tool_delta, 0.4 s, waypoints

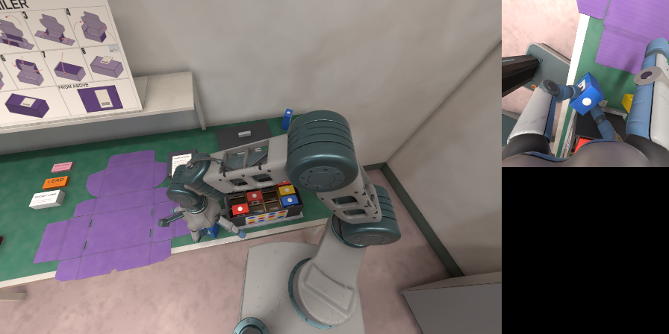R -141 654 218, 0 100 0, 32 0 95, 28, tips 0 -24 156, 122 0 140, 0 24 156, -121 0 141. Base. Head 6 56. Camera 743, 0 83 56, 100 0 0

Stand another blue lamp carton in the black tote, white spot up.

R500500486500501501485t500510496i488500509m500484492r511500509 E499499
